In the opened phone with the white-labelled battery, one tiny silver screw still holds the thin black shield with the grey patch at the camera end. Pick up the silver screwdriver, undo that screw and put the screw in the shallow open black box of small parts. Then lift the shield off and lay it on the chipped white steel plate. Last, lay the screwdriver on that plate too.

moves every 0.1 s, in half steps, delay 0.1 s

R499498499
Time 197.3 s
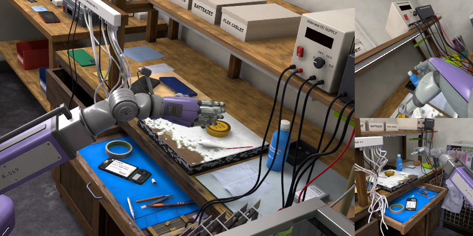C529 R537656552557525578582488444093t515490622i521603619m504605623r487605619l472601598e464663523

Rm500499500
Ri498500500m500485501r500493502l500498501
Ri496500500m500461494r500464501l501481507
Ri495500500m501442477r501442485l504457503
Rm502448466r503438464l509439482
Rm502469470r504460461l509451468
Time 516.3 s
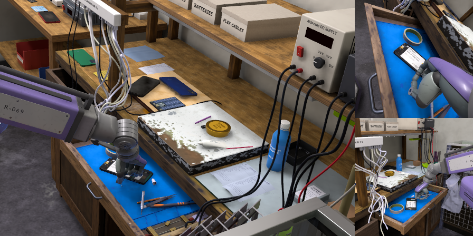C529 R485731557487598484530520593000t517540603i520551602m507533572r492529567l484531559e464667531

Rt501502499i500499499m500500502r499500499l500500502
Rm500500503r499501501l500500503
Rm500500504r499501502l500500504
R501504499500494497500t500501500i500500499m500501503r500500502
R504516499501482493500t500498500i499504501m500500505r500501503l501500504
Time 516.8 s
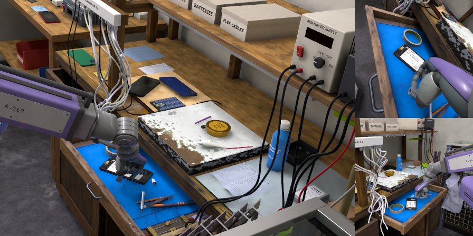C529 R485730557487598484530520593000t518540603i520552602m507533575r492530568l483531560e464667531

R506524497501476493500t500494502i499509503m500500507r500502505l500500506
R503522497501484496500t500494501i498509503m499501507r499502505l499502509
R501516499
Rm500501503r500500502
Ri500501500m500501502r500500501
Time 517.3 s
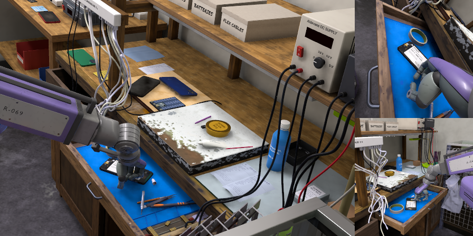C529 R486735556493598483519518597000t517535605i518561604m506534583r491532576l482532569e466671531

Rm500501502r500500501
Rr500500501
Rm500502502
R499502499m500501501
R499506499
R500510500t500500499
R500512497
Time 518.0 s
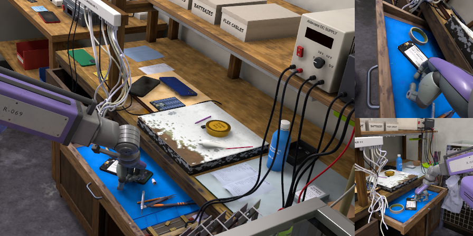C529 R486736557493598483519518597000t517534605i519561604m507536587r491532578l481532570e466671531

R500510497
R499508496i499503503
Ri499503504
Ri499504505
Ri498505505
Ri498505506
Rt500501500i499502504
Rt500505500i500498502
Ri500497501
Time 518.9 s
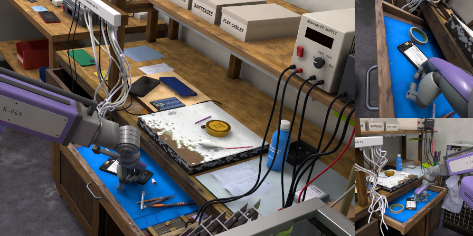C529 R486736557493598484519517597000t517535604i519559602m507536587r491532578l481532570e466672531

Rt500504500
Rt500503500i500497501
Ri500497501
Rt500502501
Rt500502501i500498501
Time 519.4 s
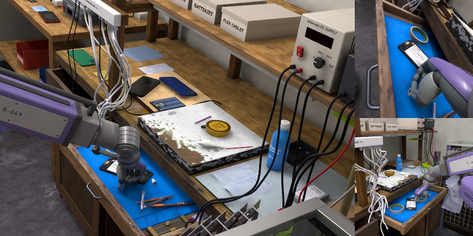C529 R486737556493598483519518597000t517540603i520554602m507536587r491532578l481532570e466672531

Rt500503501
hold
Rt500498501
Rt501500499i501498499m500500499r500499498l501500499
Rt501502499i501497499m500498496r500499496l502499496
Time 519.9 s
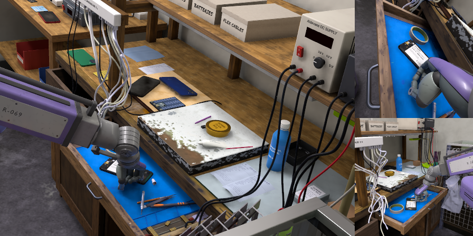C529 R486737556493598483519518597000t517540603i520552602m507536587r491532578l481532570e466672531

R501500499i500498499
R500494497i500498499m500498496r500499496l502499496
R499488499t500504500m500498496r500499496l501499496
R499482499t500503499m500498496r500499496l501499496
R500480500t500503499i500498499m500499496r500499496l501500496
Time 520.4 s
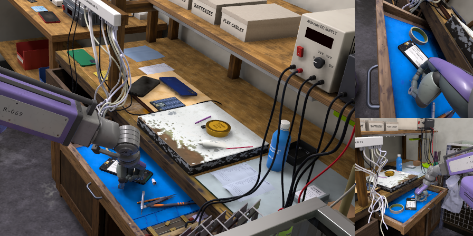C529 R486735556493598483519518597000t518542603i520551601m507533581r492530573l483531564e466672531

R499480499m500499496r500499496l501500497
R499478499m500499496r500499496l501500498
R499476499m500500497r500499496l500500498
R501484499m500500497r500500496
hold
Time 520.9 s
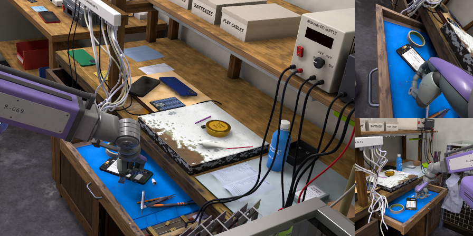C529 R486730556493598483519518597000t517541604i520551602m507532575r492529568l483530559e466667531

Rt501502499i500499499m500501499l501500501
R499498499t500501499i500500499m500501502r500500501l501500503
Rm500501503l501500504
R496502499500498500500t500500499i500501500r500501502l500500502
R490508499t501497500i500504501m500501503r499500503l500500502
R487514499500496500500t501494501i499509503m500501503r499500503l499501508
R489516500t500493502i498510503m500500507r499501503l499502506
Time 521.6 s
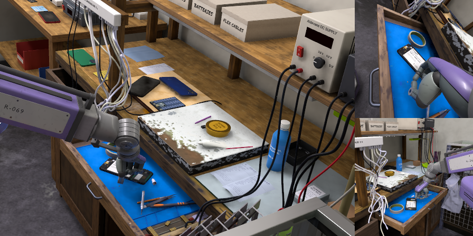C529 R485731556493598483518518597000t517539603i520554602m507534578r492529570l483530562e465667531

R493516499t500495501m499502508r500501503l500502505
R496516499t500498500i499503501m500501503r500501503l500502504
R499512499m500501503r500501503l500501502
Rm500501502r500501503l500501502
hold
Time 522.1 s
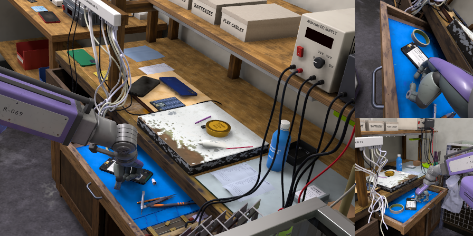C529 R484735556493598483517518597000t518533604i518563605m507535585r491531576l481532568e464671531

hold
R499502499l501500502
R499506499
R499510499l500500501
R499512499
hold
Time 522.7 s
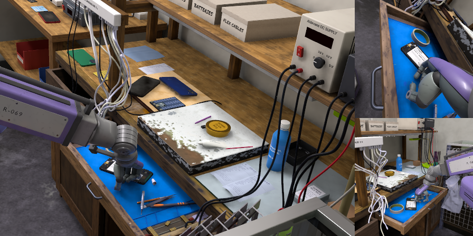C529 R484736557493598483517518597000t518533604i519561603m506536586r491532578l482533570e465671531

R499510496
hold
Ri499503504
Ri499503505
Rt500503500i500500503
Rt500505500i500499502
R497508494i500498502
Rt500504500
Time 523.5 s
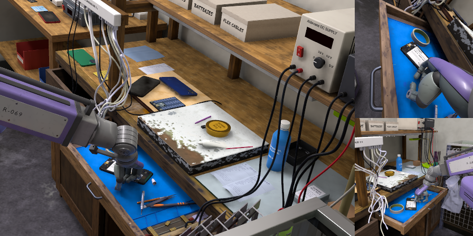C529 R484736557493598484517517597000t518536604i519560602m506536586r491532578l481533570e465672531

Ri500498502
Rt500502500i500497502
Rt500502500i500497501
Rt500503500i500497501
Ri500498500
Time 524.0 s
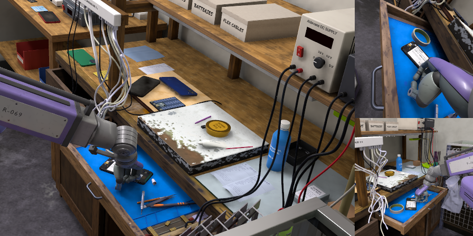C529 R484737556493598483517518597000t517539603i520555602m506536586r491532578l481533570e465672531

hold
Rt500503501
hold
Ri500500501
Rt501499500i500499500l501500500
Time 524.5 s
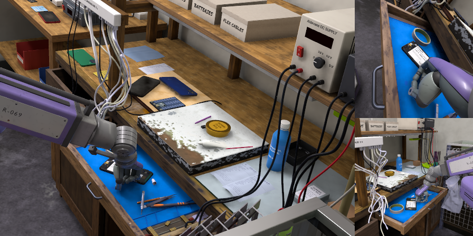C529 R484737556493598483517518597000t517541603i520553602m506536586r491532578l481533570e464672531

Rt501501499i500497499m500499497r500499496l501499498
Rt501502499m500498496l502499496
R500502500t501503499m500498496r500499496
R499496499m500498496r500499496l502499496
R499490499t501504499m500498496r500499496l501499496
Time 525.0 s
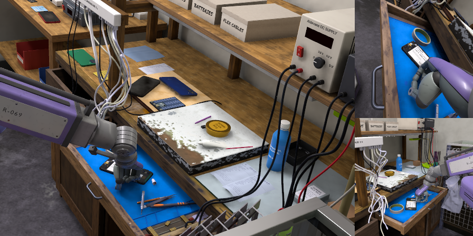C529 R484737556493598483517518597000t517540602i520552602m506534583r492531575l483532567e464672531

R499486499t501504499i501498499m500499496r500499496
R501482499m500499496r500499496l501500497
R501480499m500499496r500499496l501500497
R499478499m500499496r500499496
R499476499m500500497r500499496l500500498
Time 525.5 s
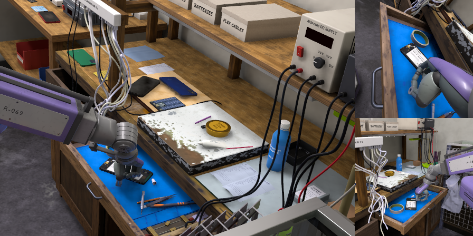C529 R484733556493598483517518597000t518542603i521551602m507532577r492529570l483531561e464669531

R499480499
Rm500501498r500500497
R499496499
hold
Rr500501498
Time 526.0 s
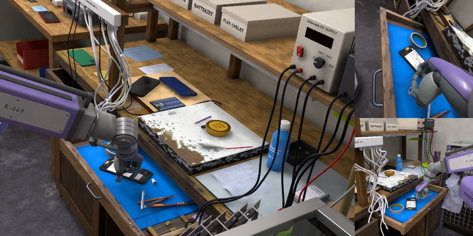C529 R484730556493598483517518597000t518541603i521552602m507533573r492529567l483531559e464666531

R499502499t500501499i499499499r500501499
R497510500507500499500t500500499i499500500m500501504r499501502l500500502
R496518501511500497500t500497500i499504501m500502508r499501507l500501508
R497522500t500496501i499507502m500501510r499501505l500501507
R499522499m500501507
R500518500m500501506r500501503l500500505
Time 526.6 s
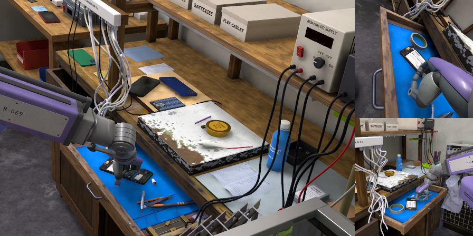C529 R484733557495599488517513598000t517539603i520555603m507534580r492530572l482531564e463670529

R500514500r500501503l500500505
Rm500501503r500501503
Rm500501502r500500502l500501502
R499500499r500500502l500501502
R499500501
R500500503
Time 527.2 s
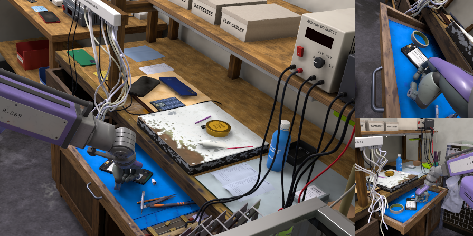C529 R484736557495599488517513598000t517537604i519558603m507536587r491531578l482531570e463672529

R500500506i499501501
hold
R500500503i499502502
hold
Ri499503502
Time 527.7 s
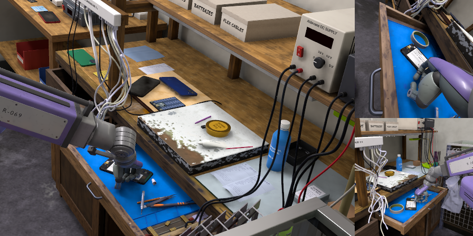C529 R484736558494599488517513598000t517537604i519557603m507536587r491531578l482532570e464672530

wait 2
R500500497i498504503
R499498496
R499492496i498505503
R499486496
R500476497i499503501
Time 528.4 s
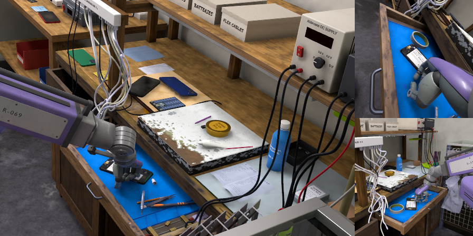C529 R484735558494599488517513598000t517537604i518560606m507536587r491531578l482532570e464672530

R500470497i500499499
R500476500i500497498
hold
Ri500498499
hold
hold
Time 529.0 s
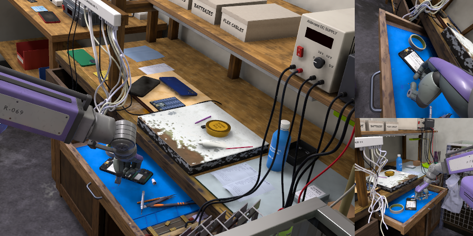C529 R484731558495599488517513598000t517537604i519559604m507536587r491531578l482532570e463668530

R504506496500500497500t500502500i500497499
R510514493500498494500t500504500i501495499
R509518494500498494500
R503518497t500503500i501496499
R500514500
R499510499t500502499
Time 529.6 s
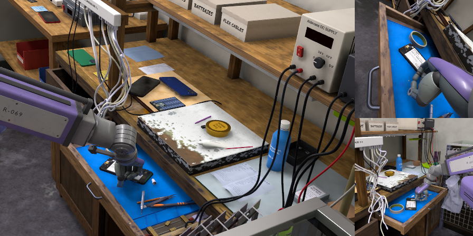C529 R485734557498599488517513598000t517540604i520554603m507536587r491531578l482532570e464671529

R497504500t500502499
R494500500t500503499
R492498500
R492498500t501499499i500498499m500500499r500500499
R492498500t501500498i500497498m500499497r500499496l501500498
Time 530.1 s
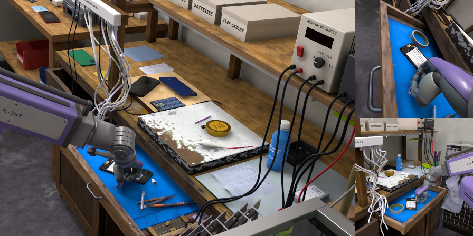C529 R485736557498599488517513598000t517542604i520554603m507536587r491531578l482532570e463672529

R492498500m500498496l502500497
R492498500m500498496r500499496l502499496
R492496500m500499496r500499496l501500497
R494492500r500499496l501500497
R499484499m500500497r500499496
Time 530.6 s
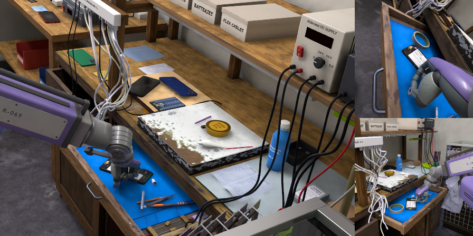C529 R483735558498599488517513598000t518540603i520552602m507534582r492530574l483531566e461672530

R504478499m500500497
R506476497
R506482497r500500498
hold
hold
